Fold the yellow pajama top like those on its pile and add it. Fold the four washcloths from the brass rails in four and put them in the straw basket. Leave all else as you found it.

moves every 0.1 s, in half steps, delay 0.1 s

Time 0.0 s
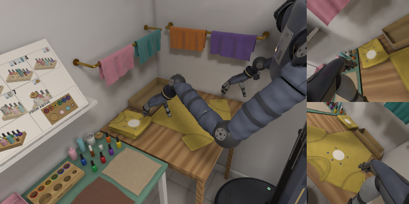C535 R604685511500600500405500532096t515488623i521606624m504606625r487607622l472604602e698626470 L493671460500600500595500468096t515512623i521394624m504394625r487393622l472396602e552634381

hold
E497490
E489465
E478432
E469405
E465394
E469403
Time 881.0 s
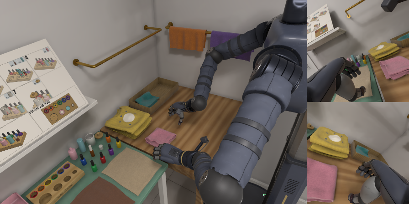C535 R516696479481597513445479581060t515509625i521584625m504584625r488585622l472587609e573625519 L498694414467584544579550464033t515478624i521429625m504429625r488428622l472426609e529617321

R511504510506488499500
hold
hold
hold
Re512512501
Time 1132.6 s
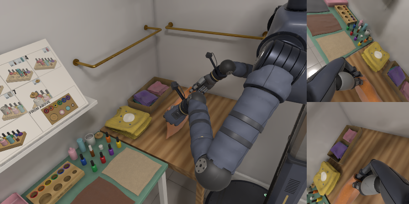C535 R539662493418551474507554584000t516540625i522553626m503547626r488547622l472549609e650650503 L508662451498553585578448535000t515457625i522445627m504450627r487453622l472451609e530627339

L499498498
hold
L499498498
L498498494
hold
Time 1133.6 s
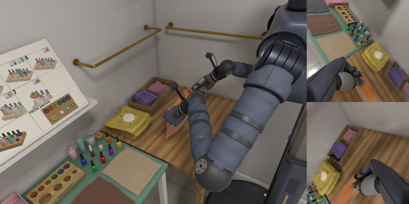C535 R539662493418551473507554584000t516540625i522552626m503547626r488547622l472549609e650650503 L508661450498553585578447535000t515457625i522445627m504450627r487453622l472451609e530627339

hold
hold
hold
hold
hold
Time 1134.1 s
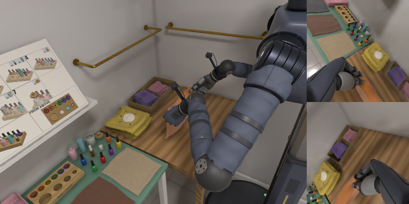C535 R539662493418551473507554584000t516540625i522552626m503547626r488547622l472549609e650650503 L508661450498553585578447535000t515457625i522445627m504450627r487453622l472451609e530627338

hold
hold
Re502502489
Re507506470
Re508510452
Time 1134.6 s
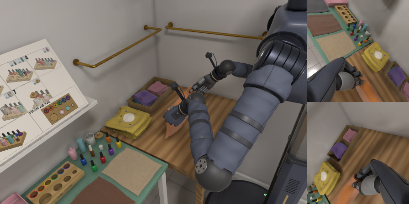C535 R539662493418551473507554584000t516540625i522552626m503547626r488547622l472549609e650650502 L508661450498553585578447535000t515457625i522445627m504450627r487453622l472451609e530627338

Re507510458
hold
hold
hold
hold
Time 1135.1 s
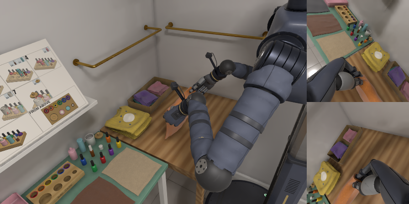C535 R539662493418551473507554584000t516540625i522552626m503547626r488547622l472549609e651652495 L508661450498553585578447535000t515457625i522445627m504450627r487453622l472451609e530627338

hold
hold
hold
hold
hold
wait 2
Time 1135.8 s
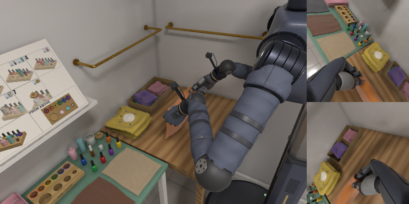C535 R539662493418551473507554584000t516540625i522552626m503547626r488547622l472549609e651652495 L508661450498553585578447535000t515457625i522445627m504450627r487453622l472451609e530627338

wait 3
R503502501 L502502499
R506504501 L506504498500498500500
R510506501501500497500 L512506497
R513506501 L515508498499498498500e515514502
R515508502501500497500 L517508497496496498500e521520503
R515510502500500496500 L518508495e523520502
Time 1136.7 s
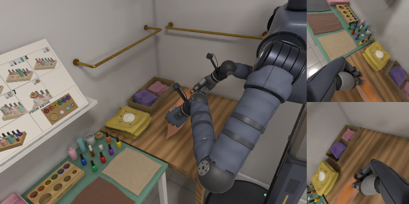C535 R541663493419552474507554584000t516540625i522553626m503547626r488547622l472549609e653651494 L510663449497553585577447536000t515457625i522445627m504450627r487453622l472451609e532628339

R515510502 L518510495499498498500
R514508500501498497500 L515510498499498498500
R510506501501498497500 L512506497499498498500
R508506502 L508504497499498498500
L504502500
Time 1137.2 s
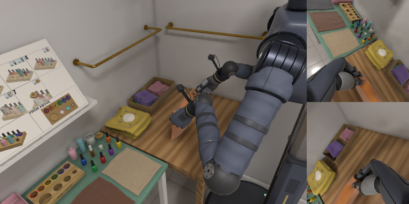C535 R544665493421554473508554584000t516540625i522552626m503547626r488547622l472549609e656650495 L514665449496554584575446538000t515457625i522445627m504450627r487453622l472451609e536632339

hold
hold
R499500503 L497500499
R489506509498500497500 L487506506499500498500
R477512517 L475512513498500497500
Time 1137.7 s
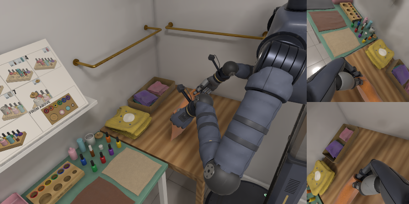C535 R544666493421555473508554584000t516540625i522552626m503547626r488547622l472549609e657650495 L515666449496555584575446539000t515457625i522445627m504450627r487453622l472451609e536632339

R462520526497500495500 L461518525497500495500
R451526535495500492500e447506521 L448524533494500494500
R445532540495500492500e441504526 L442532539493500493500
R443536541495500492500e440504521 L440536540495500492500
R446540539494500490500e441502519 L444540535494500490500
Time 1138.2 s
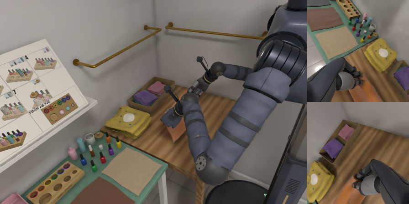C535 R533673501424558470511556582000t516540625i522552626m503547626r488547622l472549609e646652499 L503672457499558581572444541000t515457625i522445627m504450627r487453622l472451609e532634348

R451540535493502488500e442500517 L448542530491500489500
R456542532493502488500 L456542528491500489500
R463542528493500488500 L461542525493500488500
R472538523494500490500 L470538519494500490500
R478532518495500492500 L475530513493498493500
